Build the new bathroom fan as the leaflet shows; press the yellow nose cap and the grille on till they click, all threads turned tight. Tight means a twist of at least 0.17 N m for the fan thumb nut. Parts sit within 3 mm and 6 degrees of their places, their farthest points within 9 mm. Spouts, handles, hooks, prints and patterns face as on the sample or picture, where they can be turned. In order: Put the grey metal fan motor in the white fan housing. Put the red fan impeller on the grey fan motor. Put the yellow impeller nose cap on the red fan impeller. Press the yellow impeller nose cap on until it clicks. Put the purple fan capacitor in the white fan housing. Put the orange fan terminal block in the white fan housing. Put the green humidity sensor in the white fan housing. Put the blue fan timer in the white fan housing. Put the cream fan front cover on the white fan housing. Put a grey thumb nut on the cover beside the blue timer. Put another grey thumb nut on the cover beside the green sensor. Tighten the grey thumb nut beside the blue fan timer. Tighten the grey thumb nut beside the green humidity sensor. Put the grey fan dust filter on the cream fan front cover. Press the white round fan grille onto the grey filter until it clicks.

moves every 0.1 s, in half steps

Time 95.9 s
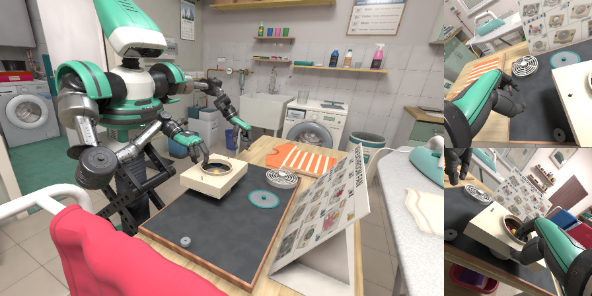C522 R483595443533592479580461455021t515528624i523564625m507564625r490543556l478542551e416575385 L526591480499598478402504522018t515476625i515430626m507457574r490460566l479461560e488540581

L459504488518516504500e519500480
L473502492513512502500e514498483
L486500496507508501500e507498492
hold
hold
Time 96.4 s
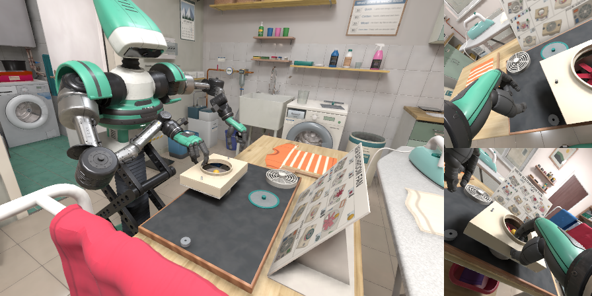C522 R483595443533592479580461455021t515528624i523564625m507564625r490543556l478542551e416575385 L521592479496599487404500530018t515476625i515430626m507457574r490460566l479461560e491540578

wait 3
Lt500502500i500497500m499500501
Lt500511502i501487502m499498516
Lt500524501i503475501m498486536
Lt500531499i507470499m498455547
Lt500526496m501444534
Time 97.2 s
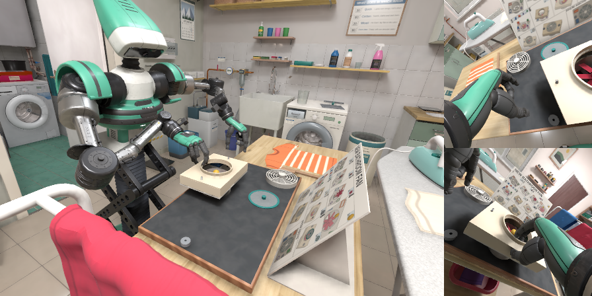C522 R483595443533592479580461455021t515528624i523564625m507564625r490543556l478542551e416575385 L521591479496599487404500530057t515497626i518406627m504444610r490460566l479461560e491539578

Lt500515497i505488497m502457515
Lm502474502
hold
hold
R499500498500500500500t502518495i499490497 Lt500499500i500502501m500500499
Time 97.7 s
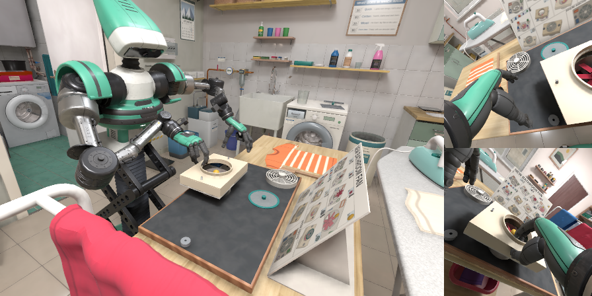C522 R483595443533592479580461455021t515528624i523564625m507564625r490543556l478542551e416575385 L521592479496599487404500529096t515512623i523394624m506394626r490460566l479461560e491539578

Rt501508498i499496499m500495498 Lt500494501i500511501m500507499
Rt500499500i500501500m500501500 Lt500489501i500516501m500511500
Rt500499500i500501500 Lt500485501m500513500
Rt500498500i500502500m500502500 Lt500487500i501510499m500513500
Rt500498500i500502500m500502500 Lt500488500i500511500m500512500
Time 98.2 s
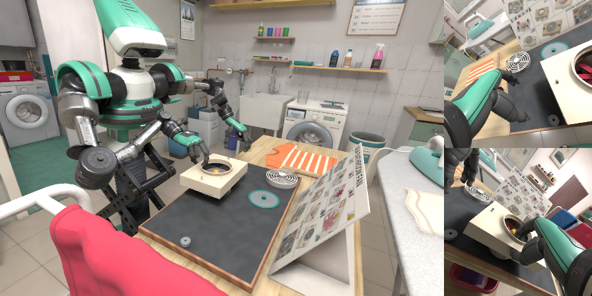C522 R483595443533592480580461455025t515526624i523566625m507566626r490543556l478542551e416575385 L521591479496599487404500530072t515497624i523411625m506409625r490460566l479461560e491539578

Rt500496500i500504500m500504500 Lt500493500i500506500m500512500
Rt500491500i500509500m500510500r500498504l500499501 Lt500493500i500506500m500505500
Rt500490500i500512500m500512500r500499503l501498505 Lt500495500i500503500m500505500
Rr500498507l500499504 Lt500496500m500502500
Rr500500504l500499503 Lt500497500i500502500m500503500l500500499
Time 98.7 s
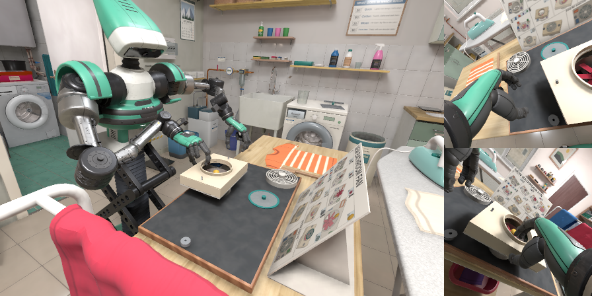C522 R483596443533592479580461455047t514516624i523578626m507578626r490541560l479540555e416575385 L521591479496599487404500530051t515487624i524421625m506420625r490460566l479461560e491539578

Rr500500504l500500502 Lt500501500i500500501m500501500l500499500
Rr500500502 Lt500499500i500499500
Rm499500500r500500502l500500502 Li500499500
Rr500500502 Lt500499500
Rr500500502l500500502 Ll500501500
R501498502r500499501 Li500501500
R500494500r500499501l501500501
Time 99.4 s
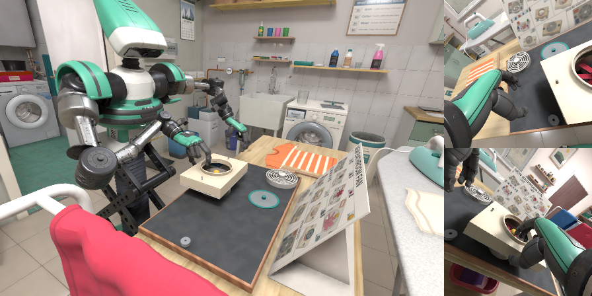C522 R483595443533592480580461455050t514514624i523579625m506579626r490541566l478540559e416575385 L521591479496599487404500530050t515486624i524420625m506421625r490460566l478461560e491539578

R500490500
R498468501501500502500 L485510494504498500500
R496440502502498504500l500499501e523480501 L465526487508496498500
R505436479501496506500 L452538479508496498500
R518448449503494510500 L446542477510494497500
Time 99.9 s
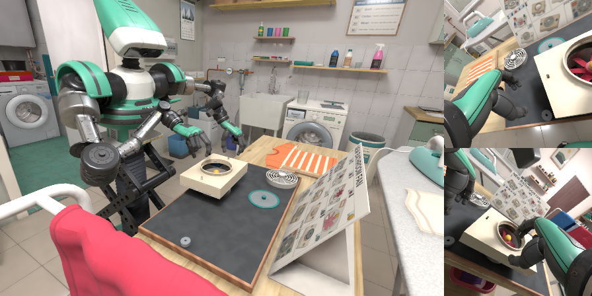C522 R483585441531593481582463456050t514514624i523579625m506579626r490540566l479539560e419571384 L515597477497600491404500527049t515486624i524421625m506421625r490460566l478461560e494543573

R519472423506492511500 L447542479510494497500
R514496405506492511500 L448544481510496497500
R503514398503492510500 L454546491510496497500
R491522397503492510500e394460444 L467544502508496498500
R483526402506492511500e392454454 L482530508
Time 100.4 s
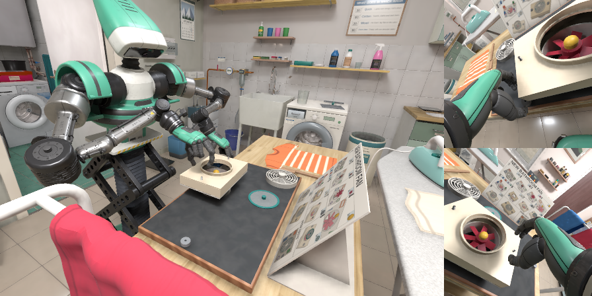C522 R485585417522597487588474461050t514514624i523579625m506579626r490540566l478539560e398563369 L503609474500600499403500523049t515486624i524421625m506421625r490460566l478461560e499552562

R480526406506494511500e399454467 L493512504
R480526410505494509500
R483526411505492509500
R487528411504492511500
R494526410504494511500
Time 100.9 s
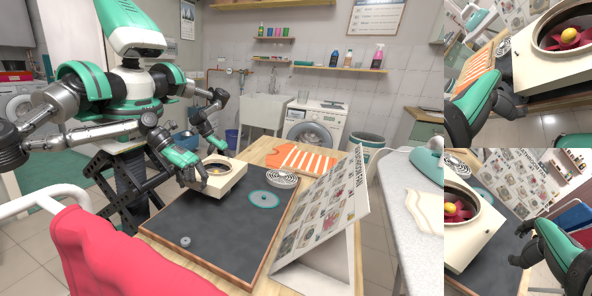C522 R480592392513599493593485467050t514514624i523579625m506579626r490540566l478539560e375551363 L502611474500600500403500523049t515486624i524421625m506421625r490460566l478461560e499553562

R499528411506494511500
R501528410505492509500
R500536413503492510500
R500544418504492511500 L500500500
R500556438503494510500
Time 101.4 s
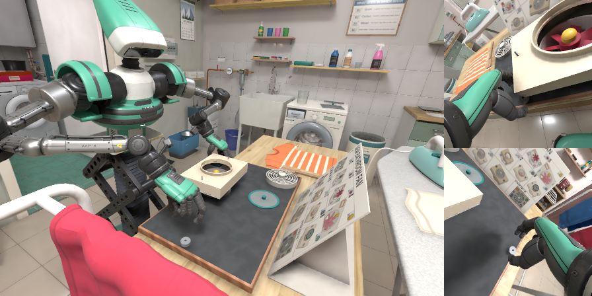C522 R480602368503600498596496473050t514514624i523579625m506579626r490540566l478539560e370548363 L502610474500600500403500523049t515486624i524421625m506421625r490460566l478461560e499553562

R501564465502496508500
R501548486
R500520496501498502500
hold
hold
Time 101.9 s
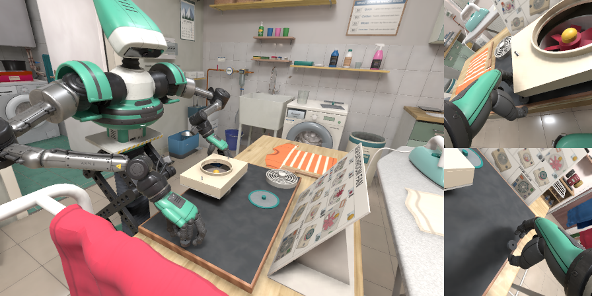C522 R480612364499600500597501475050t514514624i523579625m506579626r490540566l478539560e372551364 L502611474500600500403500523049t515486624i524421625m506421625r490460566l478461560e499553562

R501516502t501501501i500499500m500498500 L500518500t500499500i500501500m500501500
R501530502t501507501i500493500m500493500 L500532500t500493500i500507500m500506500
R501524502499500498500t500512500i500488500m500487500 L499524498t500488500i500512500m500512500
Rt500512500i500488500m500487500 L499508498499500498500t500488500i500512500m500512500
Rt500512500i500488500m500488500 Lt500489500i500512500m500512500
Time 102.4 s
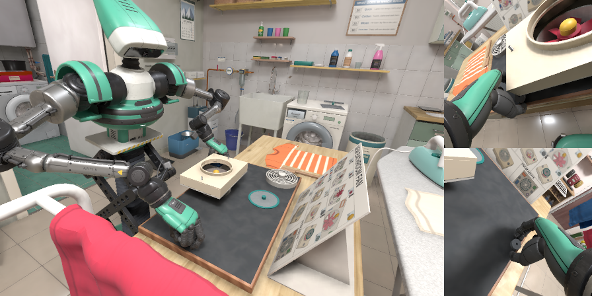C522 R480616364500600500597500476029t515524625i523569626m506568626r490540566l478539560e373552364 L502615474500600500403501523029t515476624i524432625m506431625r490460566l478461560e498555562

Rt500504500i500494500m500494500 Lt500492500i500505500m500505500
Rt500504500i500495500m500496500 Lt500497500i500504500m500504500
Rt501510497i499496498m500495497r500500499l501500499 Lt500496499i500502499m500502499
Rt502520493i499492497m500491495r500500497l501500497 Lt501485495i499508497m500508496r500499498l501499498
Rt502524491i499490496m500489494 Lt502475490i498512495m499512494r500500497
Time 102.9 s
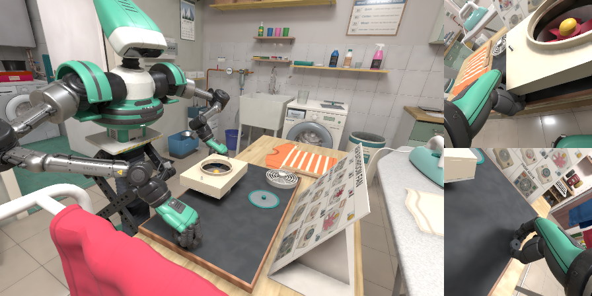C522 R480616364500600500597500475019t516529624i523563625m506563625r490540565l479539559e373552364 L502615474501600500403501523019t515471624i524438625m506436625r490460565l479461559e498555562

R500494500500498500500t502521492m500489495r500500497l501500497 L501494502500498500500t503475490i498512496m499513494l501499497
R501476502500488500500t502524491i498488496m499487494r500500497l501500497 L500466500500490500500t503474490i498513496m499514494r500500497e509486491
R501456506500476500500t502524491r500500497 L501436497500480500500r500500497l500500498e515482478
R501452511500460500500t502525491r500500497l500500498 L502416495500466500500r500500497l500500498e522486461
R502460517500450500500t502524491r500500497l500500498 L503410494501454502500r500500497l500500498e527490442
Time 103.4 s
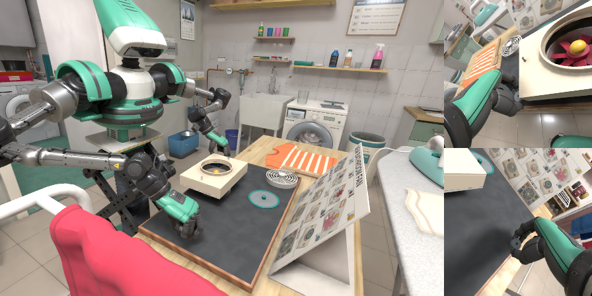C522 R480609365500600500600500493017t516530624i524563625m505562625r491540560l479539555e372549363 L502603474501600499400501508017t516470624i524439625m505437625r490460561l479460556e501552557

R503468519500448500500l500501498 L509412484501450502500t502476491i498512496m500513495l500499498e532474425
R504472523501448502500 L515420473503450501500t502477492i498511496m500512495r500499497l500499498e538430415
R504474528500448500500t502523492r499501498l500501499 L526436456502450499500t501478492l500499498e534398404
R503476530500446500500 L538454436502448499500t501479493i498510497l500499498e522402394
R504478532500444500500 L538484436500452500500t501480493m500511496r499499498l500499498e507432405
